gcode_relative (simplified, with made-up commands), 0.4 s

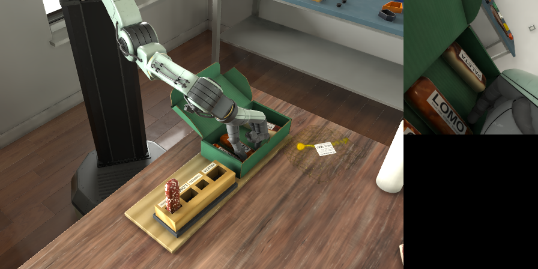R 686 364 50, 31 18 -93, -50 87 0, 25, tips 19 25 148, 20 87 150, 8 52 90, -14 48 80. Base. Camera 1450 14 843, -72 19 -67, 26 97 0

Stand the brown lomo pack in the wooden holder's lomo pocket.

G91 G1 X0.7 Y-1.3 Z-8.8 A0.0 B0.0 C0.0 S31.5
M100 (thumb) -0.1 -1.2 -0.1
M100 (index) -0.9 0.1 0.0
